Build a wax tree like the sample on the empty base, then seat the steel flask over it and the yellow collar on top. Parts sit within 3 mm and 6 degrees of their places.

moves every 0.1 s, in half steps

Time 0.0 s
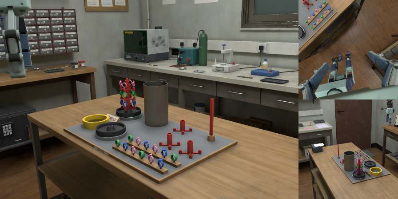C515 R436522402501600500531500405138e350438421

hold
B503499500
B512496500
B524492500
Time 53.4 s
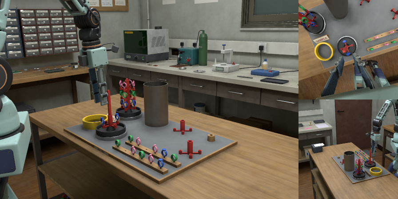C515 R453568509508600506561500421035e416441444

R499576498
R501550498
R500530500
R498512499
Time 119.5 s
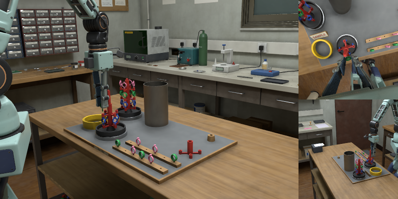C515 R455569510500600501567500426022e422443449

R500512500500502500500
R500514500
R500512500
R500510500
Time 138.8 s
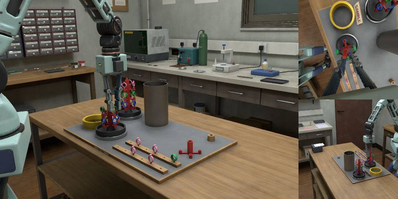C515 R466572509499600500574500567022e436448447

hold
R500500500
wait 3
R500500500500500500513
hold
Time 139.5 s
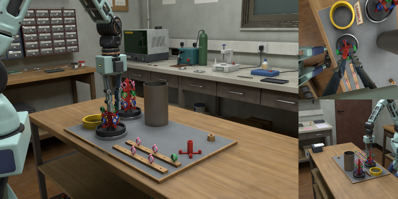C515 R466572509500600500574500567024e436448447

hold
hold
hold
hold
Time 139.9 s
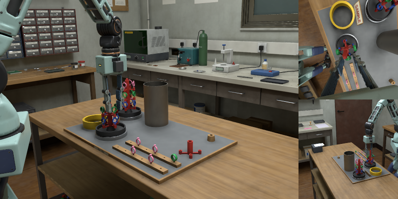C515 R466572509500600500574500567035e436448447

hold
hold
hold
hold
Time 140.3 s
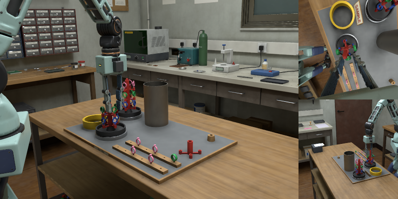C515 R466572509500600500574500567035e436448447

hold
R500486500
R501472496
R510468486500502500500
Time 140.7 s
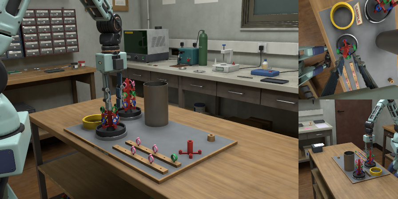C515 R466569509500600500574500567035e434447446

R523476473500506500494
R541494454500522500500
R555512437500538500500
R558520432500550500500
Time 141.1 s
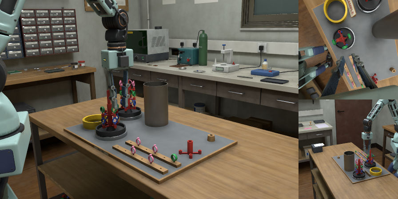C515 R474567500500600500584500555029e434445441

R558520434500556500500
R555520435500558500500
R555520435498558499500
R556522433498560499500
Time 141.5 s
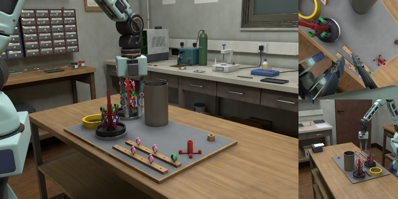C515 R486572485499600500599501515029e437446439

R555520437501560498500
R555520435501558498500
R555520435498558499500
R555520435498558499500
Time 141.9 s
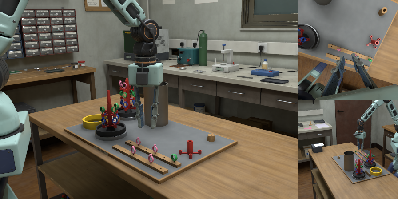C515 R498576471500600501595501470029e442448437

R557520436499558498500
R555520435501558498500
R555522435500554500500
R551526442498540499500
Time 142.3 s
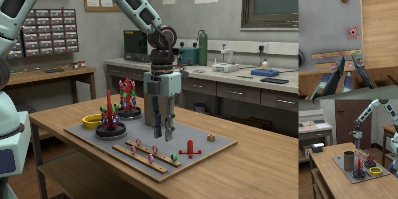C515 R511581457500600501574501433029e449452435

R541530454498522499500
R523528472499510498500
R510524488
R501514498
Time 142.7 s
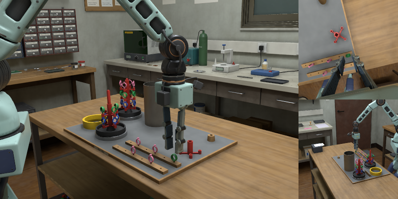C515 R517587451500600500567500425029e455456434

hold
hold
hold
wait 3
R500508500
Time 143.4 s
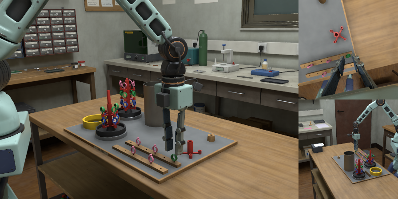C515 R517587451501600500567500426029e455456434

R500518500
R500524500
R500524500
R500518500
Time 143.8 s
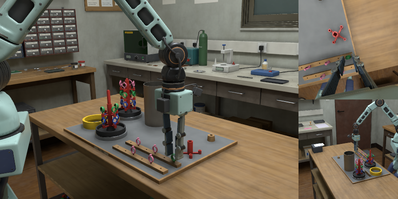C515 R517592451501600500567500426029e458458435

R500512500
R500506500
hold
hold
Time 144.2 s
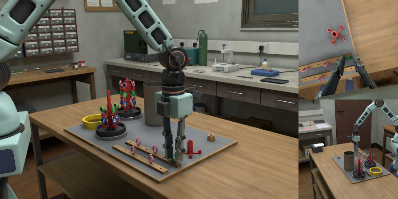C515 R517594451501600500567500426029e459459435

R500500500500500500492
hold
hold
hold
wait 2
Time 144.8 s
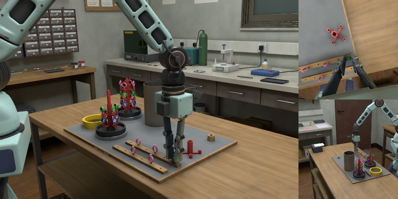C515 R517594451501600500567500426022e459459435

R499486502
R496470505
R475458520500504500500
R451456537500510500500
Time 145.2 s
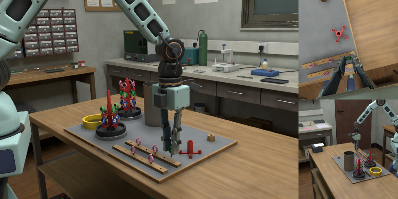C515 R513587454501600500565500424022e455456435

R424460556500526500500
R411464567500542500500
R403466571499554502500
R405466573499558502500
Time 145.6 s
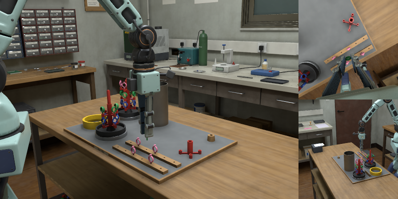C515 R494579468501600500537499407022e439448441

R405468573499560502500
R405468573499558502500
R403468573499558502500
R405466571499560502500
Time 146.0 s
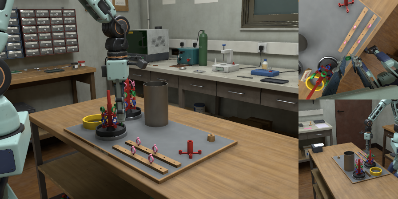C515 R473572484501600499495499400022e424442443

R405466571501560502500
R406468574502560501500
R410468577499560502500
R419468580499558502500
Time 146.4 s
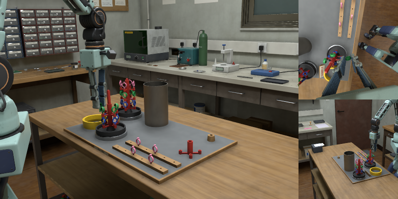C515 R452564500500600499452499412022e414440443

R445472579501550502500
R472480577502542501500
R512492571502534501500
R542506561501526502500
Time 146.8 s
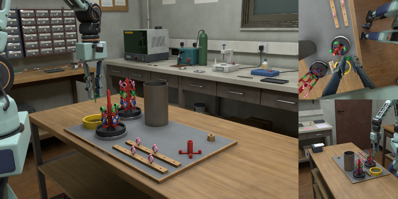C515 R449561515500600499429499430022e414442450

R545524543501516502500
R534536527
R517534513
R507524504501500498500
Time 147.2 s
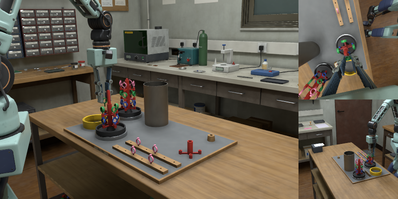C515 R455568521498600499426498433022e420447459

hold
R500502500
hold
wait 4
R500506500
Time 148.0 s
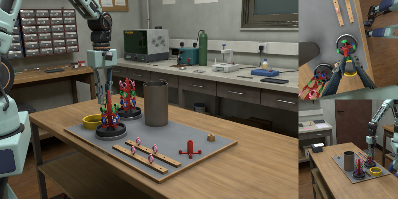C515 R455569521499600499426499433022e420447460

R499510502
R499514502
R498512499
R499510498500502500500
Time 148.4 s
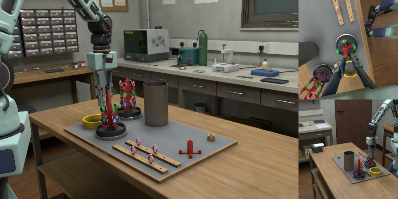C515 R455571521499600499426499433022e421448461

R500508500
R500506500
R500504500
hold
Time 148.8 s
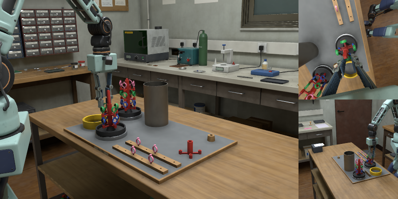C515 R455572521499600500425499434022e421448462

hold
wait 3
R500500500500500500513
hold
hold
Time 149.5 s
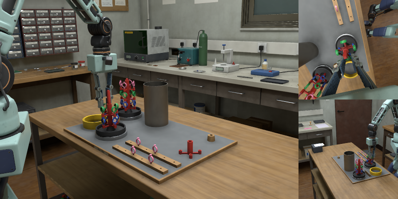C515 R455572521499600500425499434027e421448462

hold
hold
hold
hold
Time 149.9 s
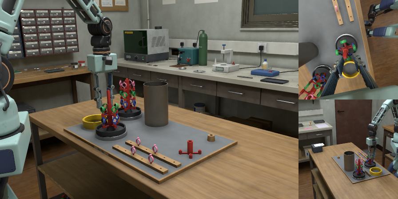C515 R455572521499600500425499434035e421448462

hold
hold
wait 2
R500484500
R501468502
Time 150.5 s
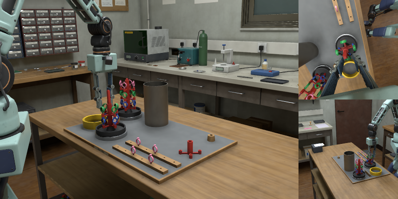C515 R455571521499600499425499434035e421448461

R509452513
R519448527500498500500
R536462546500496500500
R551484553500494500500
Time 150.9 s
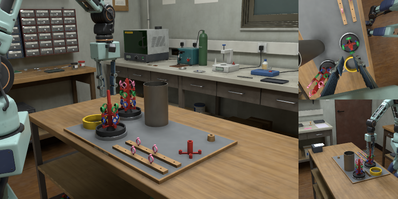C515 R459561526499600500426500433035e421448461

R567506529500492500500
R580514493500488500500
R587520453500486500500
R588524431502484499500
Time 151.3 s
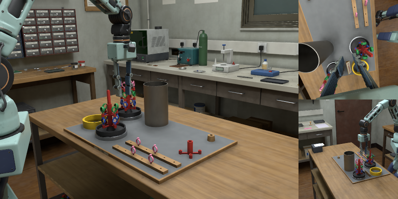C515 R476564526499600499432499427035e430453465

R583524419502484499500
R581522414501484498500
R581522414501484498500
R581524414500484500500
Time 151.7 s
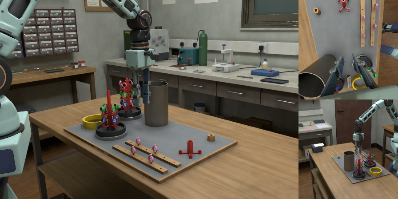C515 R494569509500600500441500419035e437453459

R581524412500484500500
R581524414501482498500
R579522413501482498500
R579522413500484500500
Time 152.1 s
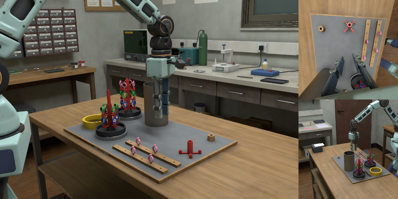C515 R511574490500600501452501412035e448456453

R578522417498486499500
R573524420499488498500
R560526433501492498500
R547528449501496498500
